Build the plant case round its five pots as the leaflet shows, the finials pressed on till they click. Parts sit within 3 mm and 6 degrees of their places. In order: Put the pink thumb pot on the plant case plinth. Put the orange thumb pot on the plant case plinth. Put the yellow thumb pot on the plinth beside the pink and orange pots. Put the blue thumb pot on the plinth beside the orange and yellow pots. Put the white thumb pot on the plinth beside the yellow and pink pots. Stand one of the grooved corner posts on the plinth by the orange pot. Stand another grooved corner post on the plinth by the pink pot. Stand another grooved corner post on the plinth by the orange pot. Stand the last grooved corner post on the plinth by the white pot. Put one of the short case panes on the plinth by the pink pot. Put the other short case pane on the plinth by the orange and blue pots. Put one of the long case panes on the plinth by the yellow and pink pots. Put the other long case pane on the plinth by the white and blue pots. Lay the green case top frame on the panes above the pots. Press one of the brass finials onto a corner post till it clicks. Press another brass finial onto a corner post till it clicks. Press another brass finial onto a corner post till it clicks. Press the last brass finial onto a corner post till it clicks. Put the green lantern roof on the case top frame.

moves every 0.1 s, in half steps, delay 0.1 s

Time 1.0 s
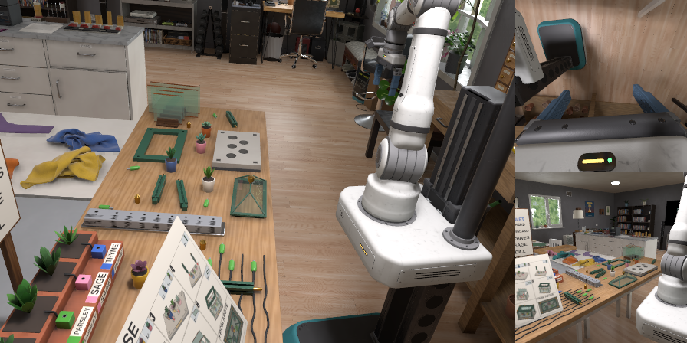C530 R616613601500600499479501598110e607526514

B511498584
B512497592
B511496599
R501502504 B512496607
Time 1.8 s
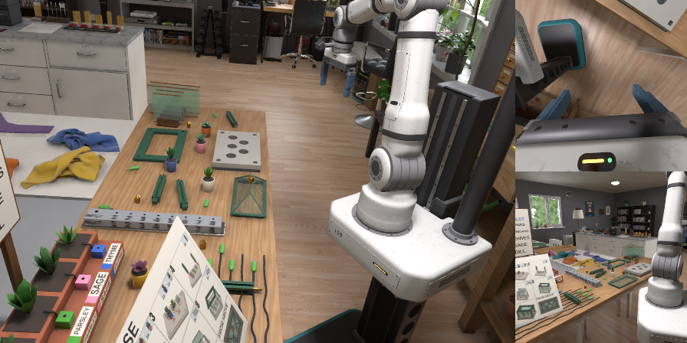C530 R569613587500600500444500583110e593526503

R499498496 B515494635
B510488629
B511490627
B515495623
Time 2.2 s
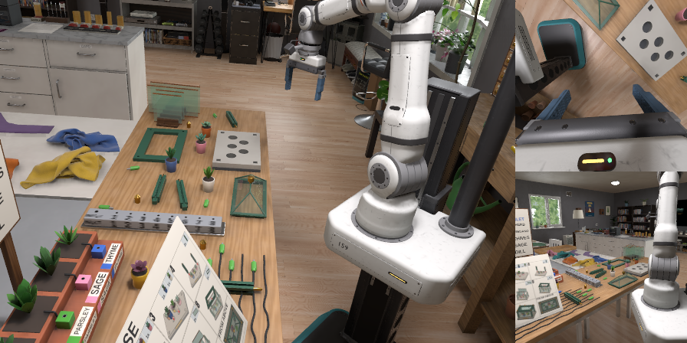C530 R541614571500600499424501565110e586526494

B512490620
B512486616
B515491614
B515491614
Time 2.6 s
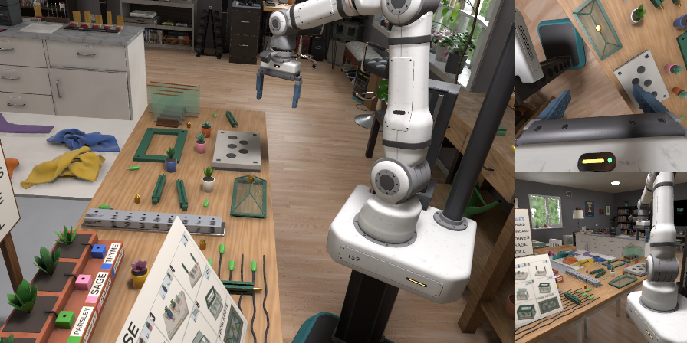C530 R520614548501600498410502544110e583526485

B513485603
B513487601
B514489596
B512485588
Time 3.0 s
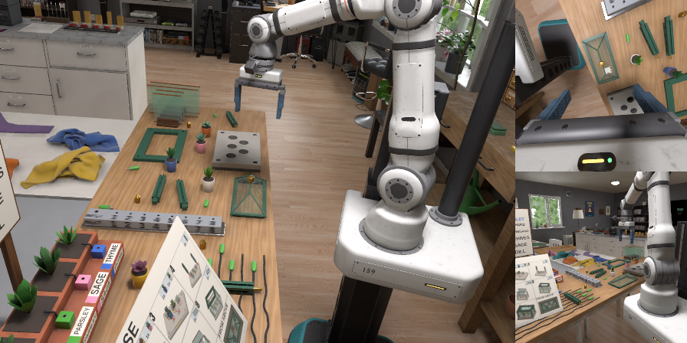C530 R508614521501600499403501523110e582527475

B511483581
R493506510 B512485576
B510483570
B508480558
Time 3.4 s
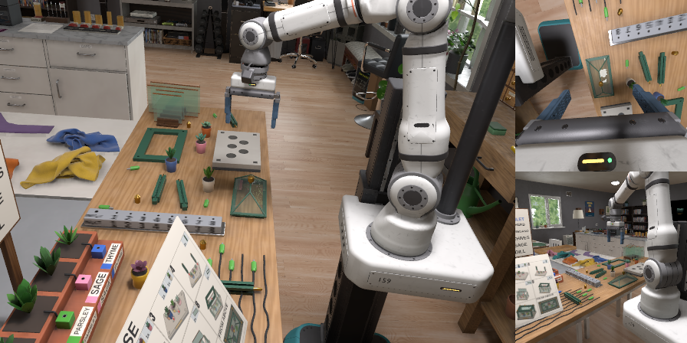C530 R503613502500600500400501508110e583527468

B508482548
R503500498500502500500 B507482540
R506496495 B505480529
B503479520
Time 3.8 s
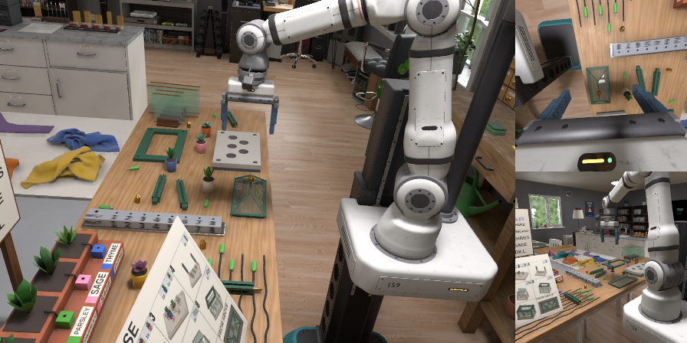C530 R501613492500600500400500500110e584526465

B499480514
R503498498 B493479508
B486479500
B480480490
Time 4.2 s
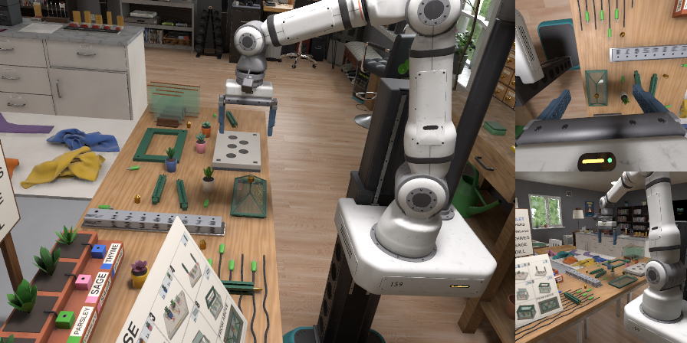C530 R500613490501600500400501495110e585526465

B475481484
B471481483
B466482483
R500500503 B461482482
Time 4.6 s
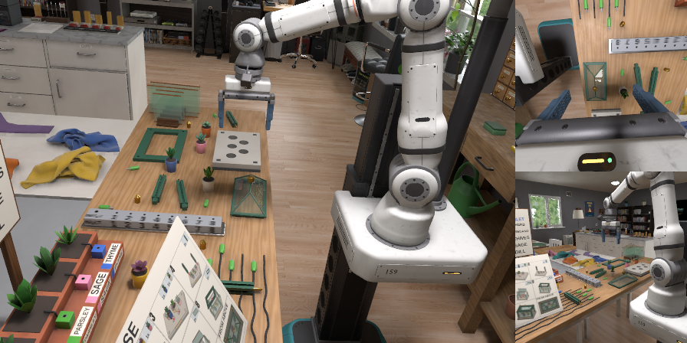C530 R499613500501600500400501494110e584526475

B457483482
B454483482
B451484482
B449485482
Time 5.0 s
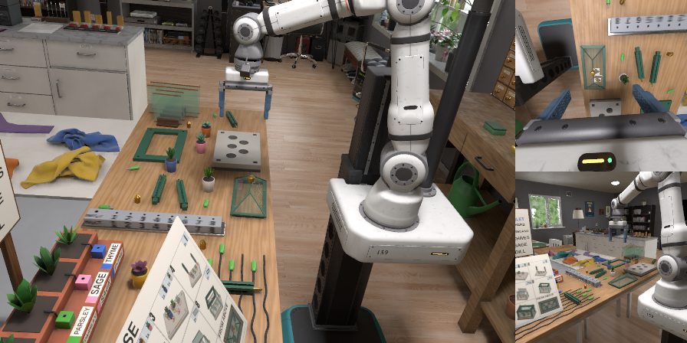C530 R498613516501600500400501494110e583526493

B447486482
B446486481
B446487481
B446488481
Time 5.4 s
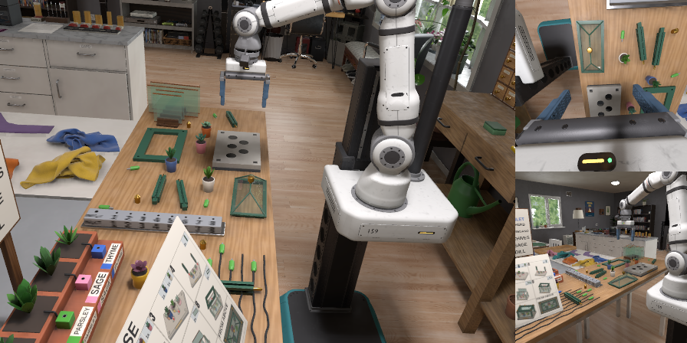C530 R497613541501600499400501494110e582526515

B446488481
B448489481
B451490481
B453490481
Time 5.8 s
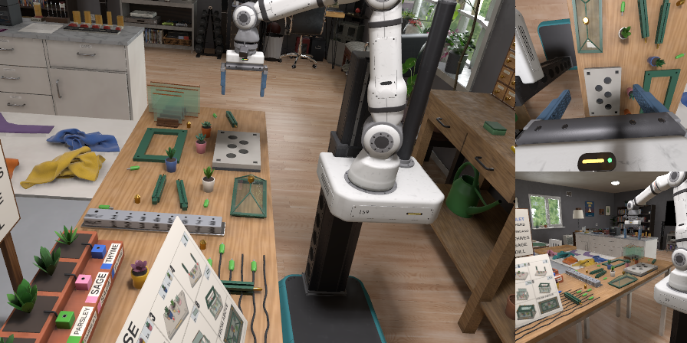C530 R496613563501600499400501494110e581526537

B456491481
B460492481
B464492481
B468492481
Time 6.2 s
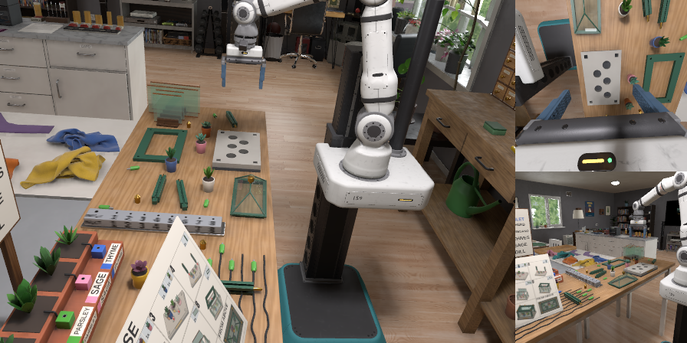C530 R495613579501600499400501494110e580526555

B473493481
B478493481
B483493481
B489493481
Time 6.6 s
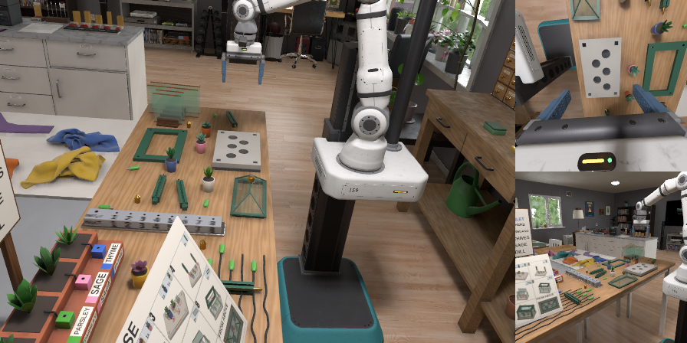C530 R495613591501600499400501494110e579526567

B495493482
hold
hold
hold
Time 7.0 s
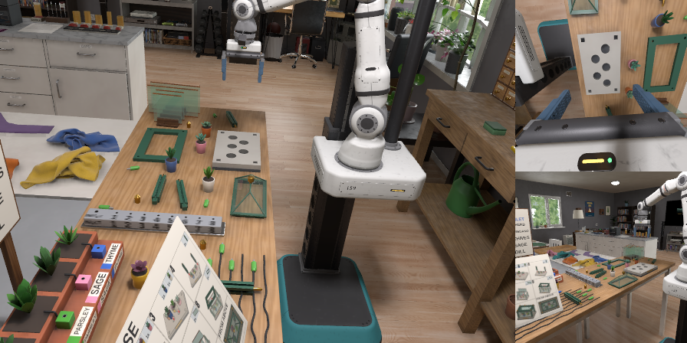C530 R494613596501600499400501496110e579526570

hold
R500500497
hold
hold
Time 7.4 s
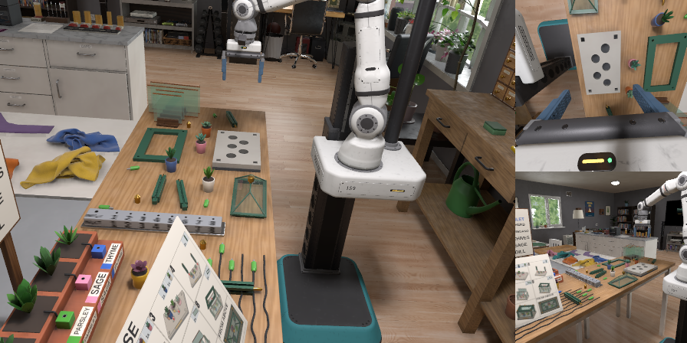C530 R494613596501600500400501497110e579526570

R486516501500508500460 B500500500
R468536501500518500460
R446560501500532500460
R430576503500540500500
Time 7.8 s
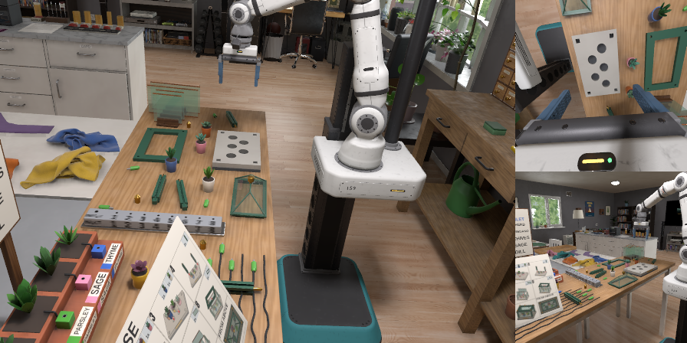C530 R491617596501600499400501503110e575527571

R422586504501546502460
R420590503501548502462
R420590503500548503500
R420590503500546503500
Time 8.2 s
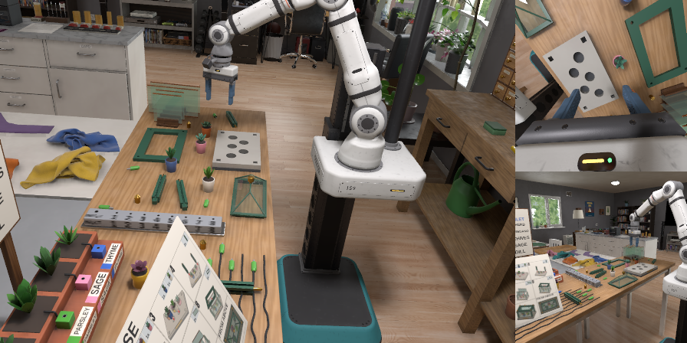C530 R476634597501600500406501535074e556535576

R431586502501540502500
R448580502501530502500
R470566503500518503500
R487550502498508501500
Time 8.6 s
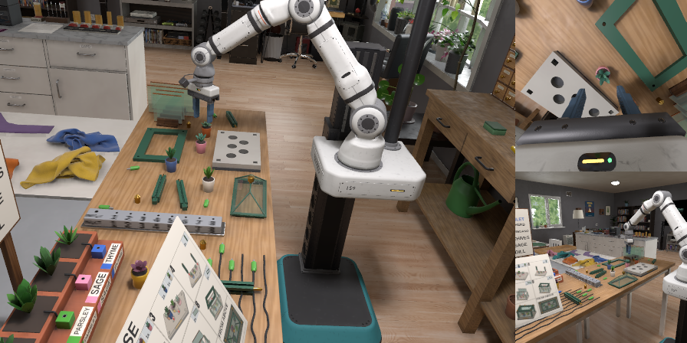C530 R461654598501600500421500561054e539546579

R497526500
hold
R500500500501500502500
hold
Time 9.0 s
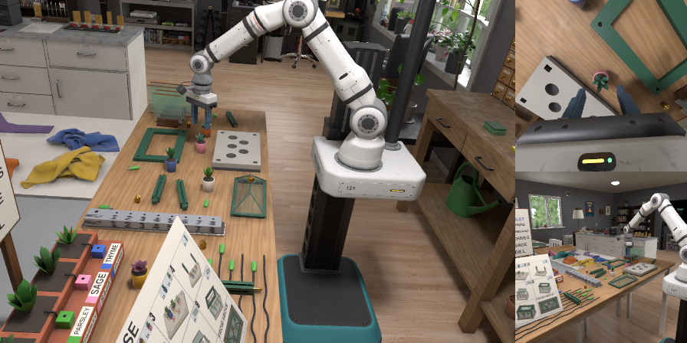C530 R460659598500600499422500563054e535549580

hold
R502518499
R502540499
R500564500
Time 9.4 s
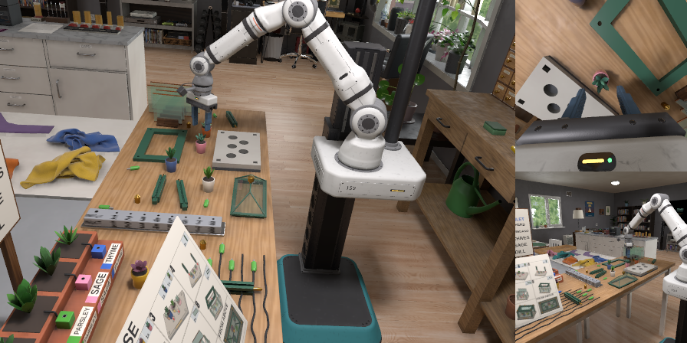C530 R460662598500600500422500563054e534549580

R500574500
R500570500
R500560500
R500538500
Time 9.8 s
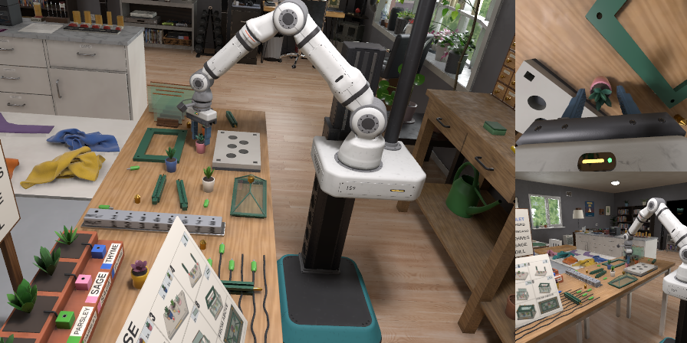C530 R460676598500600500422500563054e528555581

R500516500500500500474
R502504499
hold
hold
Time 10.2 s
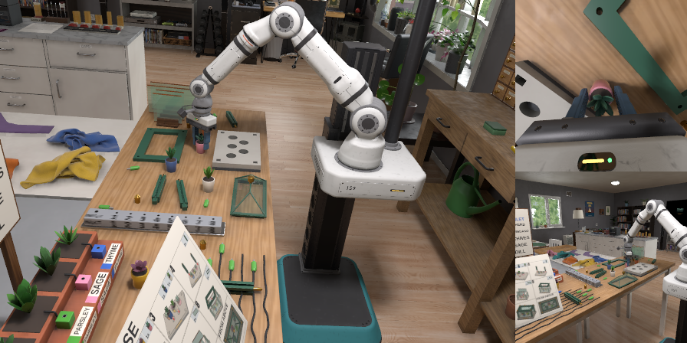C530 R460680598500600500422500563041e526558582

hold
hold
R500494500
R500476500
R500454500
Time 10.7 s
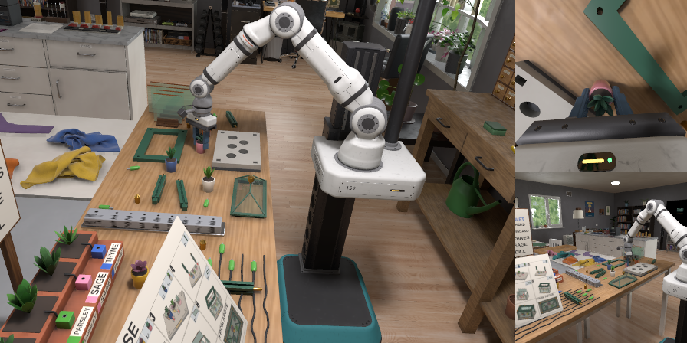C530 R460680598500600500422500563039e526558582

R506436505500504500500
R513430510500508500500
R518444514500510500500
R526466518500514500500
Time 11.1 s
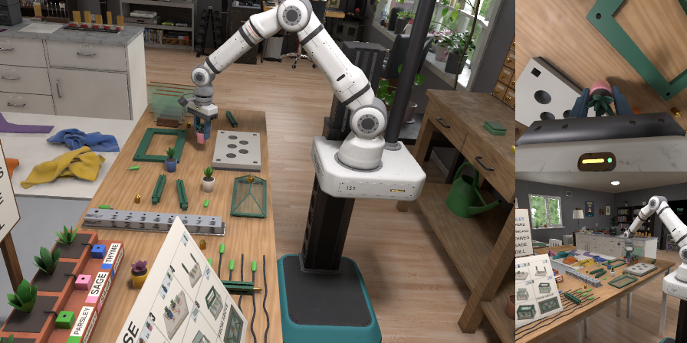C530 R461670598500600500423500564039e532552581

R543482530500522500500
R562486546500530500500
R582490561499536498500
R590496565499540498500
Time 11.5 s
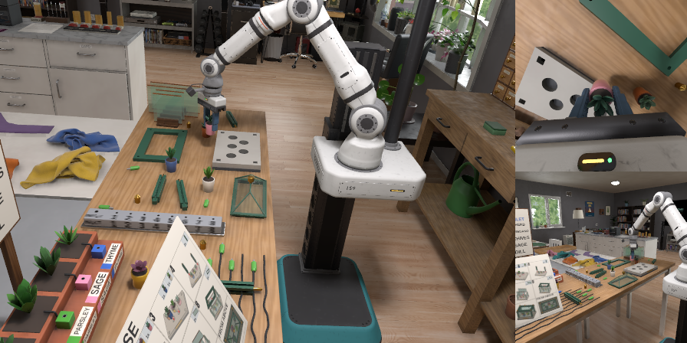C530 R468663604500600500433500574039e540546583

R579508558502538499500
R562520546502530499500
R538534527502516499500
R517538512500506500500
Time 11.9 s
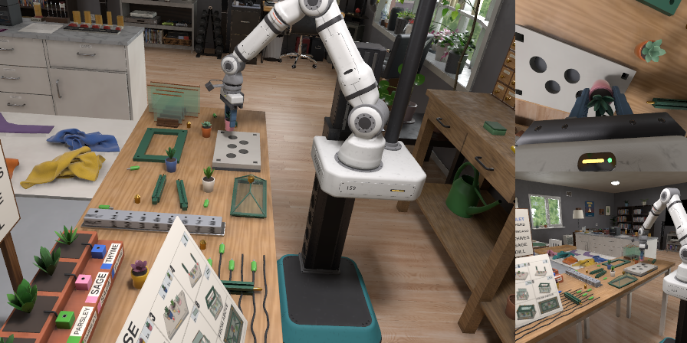C530 R486664617500600500457500590039e548542589

R504526502500502500500
R500510500
hold
hold
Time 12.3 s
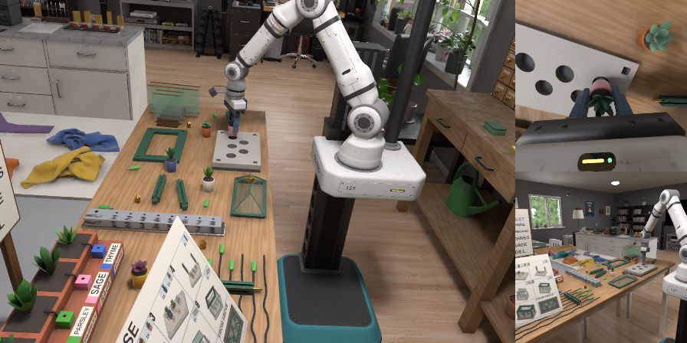C530 R488670619500600500460500592039e546544591

hold
R500502500
R502504499
R500508500
R500510500
R500510500
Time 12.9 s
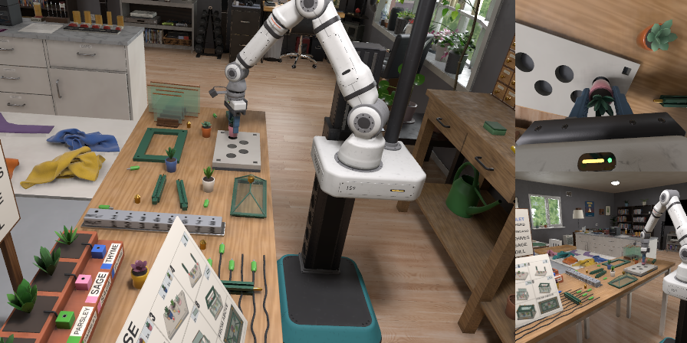C530 R489671619500600500460500592039e545544591

R500510500
R500510500
R500510500
R502508499
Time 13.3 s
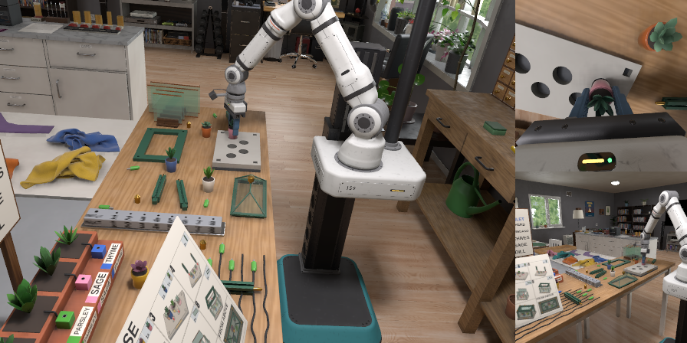C530 R488673619500600500460500592039e544545592

R502508499
R500510500
R500510500
R500510500
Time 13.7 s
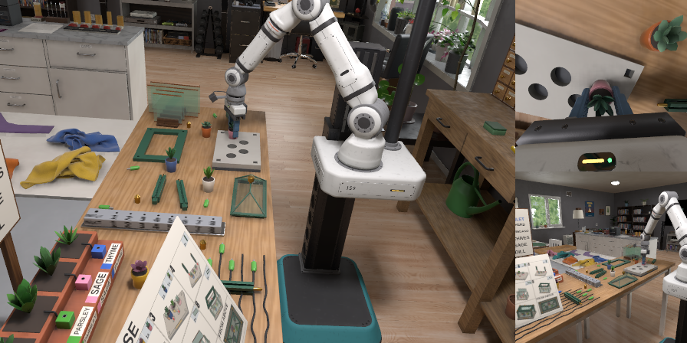C530 R489675619500600500460500592039e543546592

R500510500
R500510500
R500506500
hold
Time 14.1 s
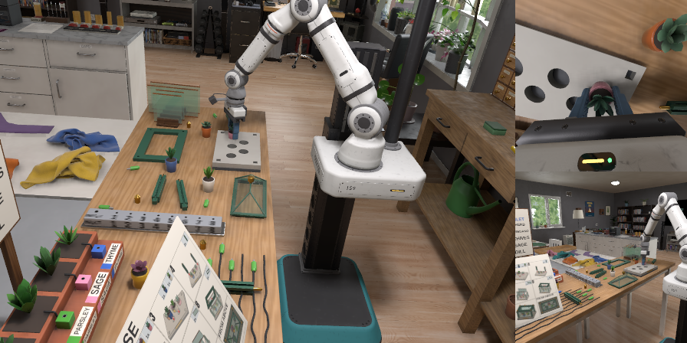C530 R489677619500600500460500592039e542547593

hold
hold
R500502500500500500511
hold
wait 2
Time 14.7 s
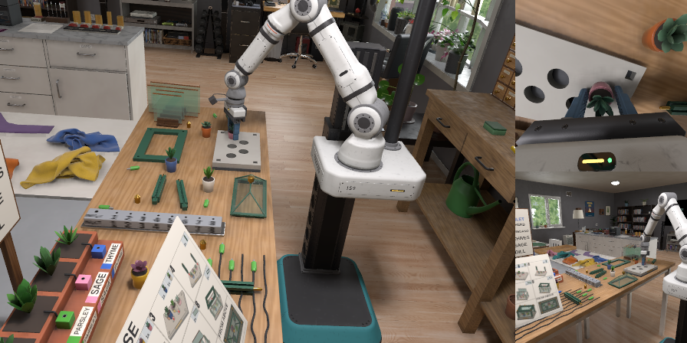C530 R489678619500600500460500592050e542547593

R500494500
R500474500
R500450500
R502424499
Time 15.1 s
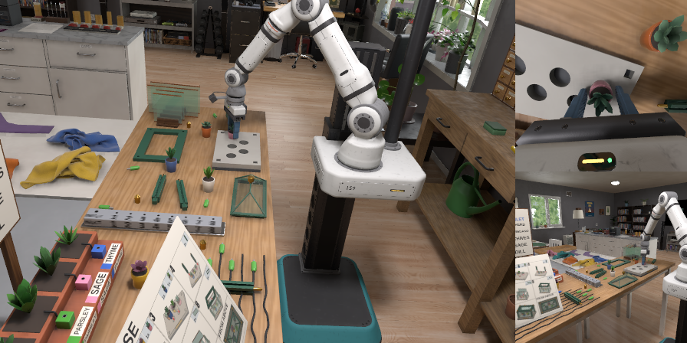C530 R489674619500600500460500592050e543546592

R499410498500500500505
R491416504500504500500
R478434511500508500500
R468458517499512498500
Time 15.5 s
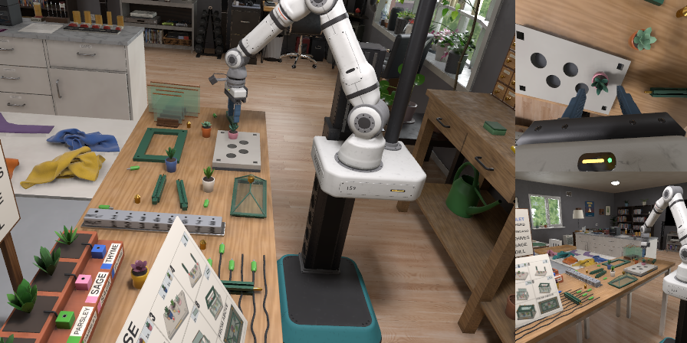C530 R487657619500600500462500592055e551539588

R456474521499516498500
R430488533500522500500
R407496546500528500500
R405508547500528500500
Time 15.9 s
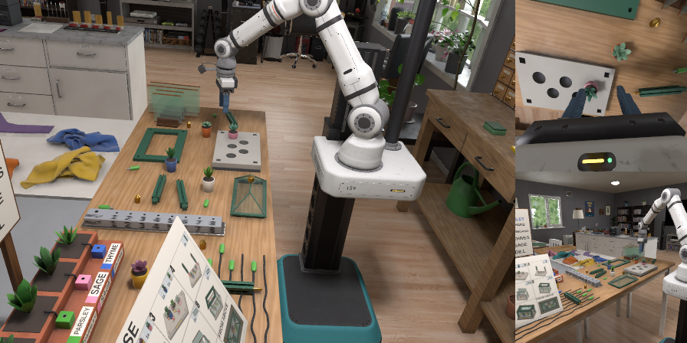C530 R478652624500600500472500596055e548542590

R422520539500524500500
R453532524501514502500
R478540511501506502500
R494528502501502502500
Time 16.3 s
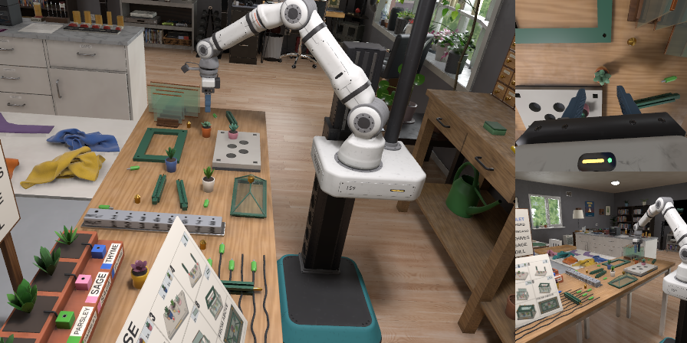C530 R461657632501600500489500599055e535554596

R500510500
R500500500
hold
R500504500
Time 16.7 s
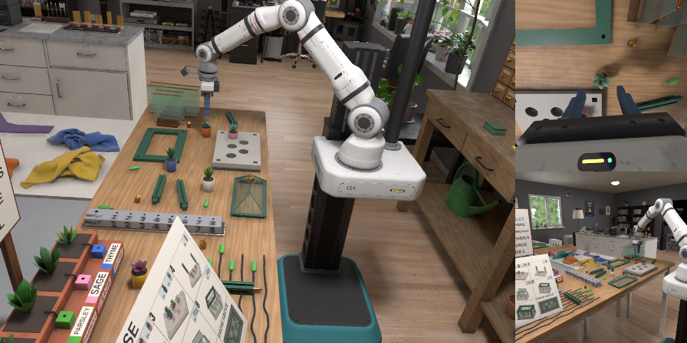C530 R461659632500600500489500599055e534555597

R500520500
R500538500
R500560500
R502572499
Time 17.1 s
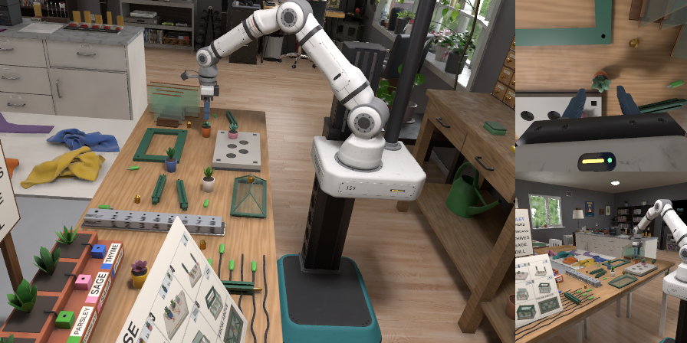C530 R461665633500600500489500599055e533557597

R502570499
R500558500
R500536500
R500516500500500500474
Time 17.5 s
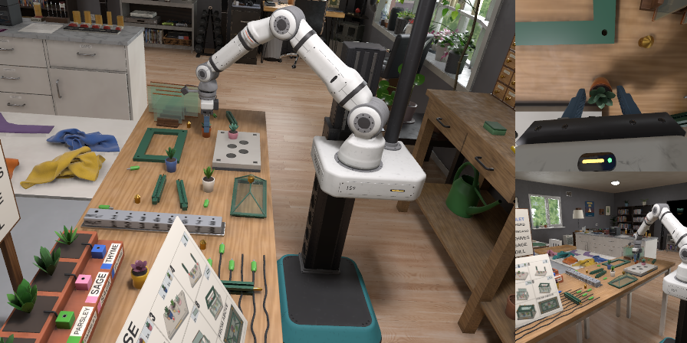C530 R461679633500600500489500599055e528563600

R502504499
hold
hold
hold
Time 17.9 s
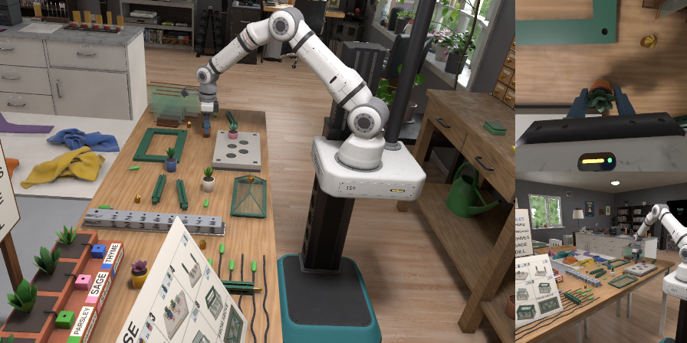C530 R461680633500600500489500599044e527564600

hold
R499496498
R500478500
R500456500
R504436495
R506430488500502500500
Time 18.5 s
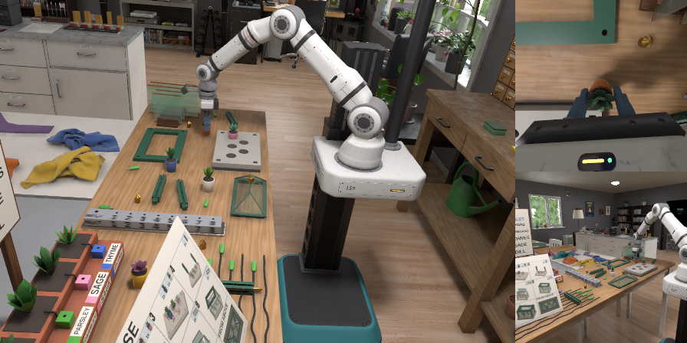C530 R461675632500600500489500599043e529562599

R510444480
R514466472
R523480455500502500500
R533482437500504500500
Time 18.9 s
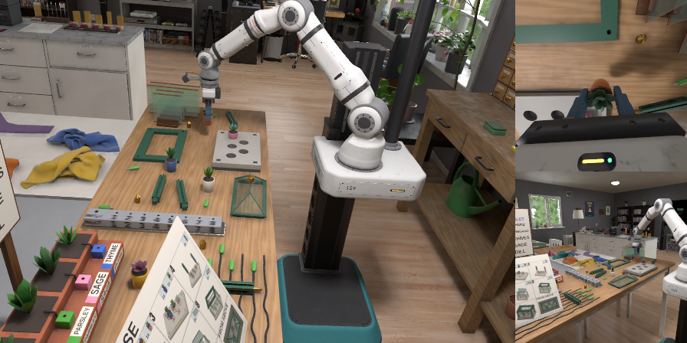C530 R463664629500600500490500600043e534555595

R546488415500504500500
R553496402499504498500
R556500395499504498500
R556498395497506500500
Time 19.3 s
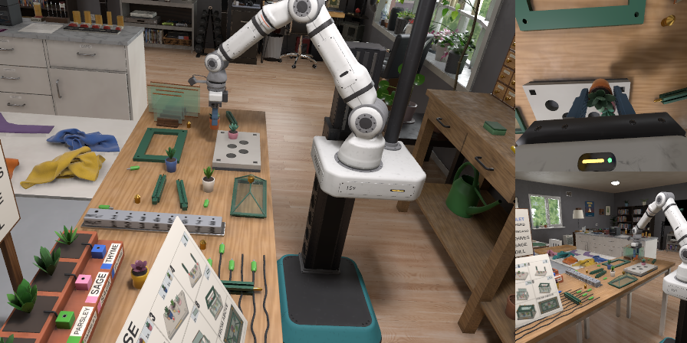C530 R472662612500600500493500600043e541546586

R555498398
R553500404499504498500
R541500426499504498500
R529500445
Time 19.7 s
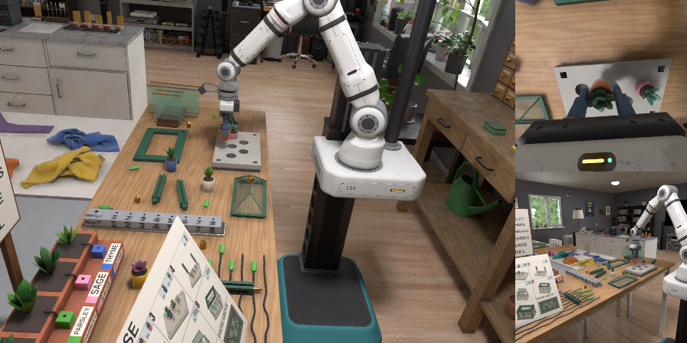C530 R482662593500600500496500600043e549538576

R521508461
R515520471500502500500
R508532484
R504538495
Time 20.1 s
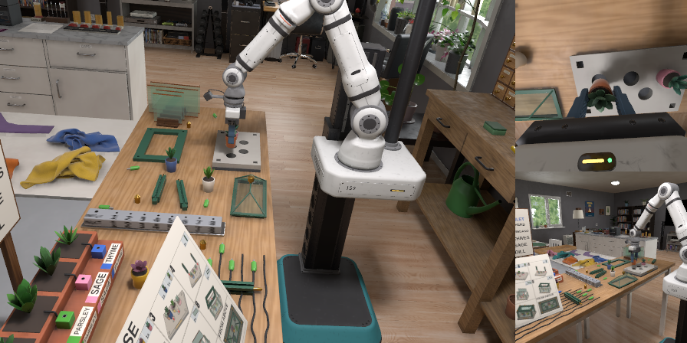C530 R489664581500600500498500600043e551537572

R500528500
hold
hold
hold
